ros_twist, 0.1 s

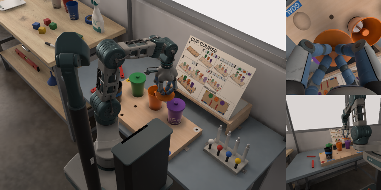R 129 -416 201, -1 1 -100, 24 -97 -1, 16, tips 0 -18 156, 17 0 156, 0 17 156, -17 0 156. Base. Camera -644 438 1226, 55 -49 -68, -67 -74 0

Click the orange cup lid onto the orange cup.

twist: {linear: {x: 0.208, y: -0.063, z: -0.031}, angular: {x: 0.00, y: 0.00, z: 0.00}}
gripper: {position: 0.001}
thumb: {thumb_x: 0.000, thumb_y: 0.000, thumb_z: 0.000}
index: {index_x: 0.000, index_y: 0.000, index_z: 0.000}
middle: {middle_x: 0.000, middle_y: 0.000, middle_z: 0.000}
ring: {ring_x: 0.000, ring_y: 0.000, ring_z: 0.000}
cmd_vel: {linear: {x: 0.000, y: 0.000}, angular: {z: 0.00}}
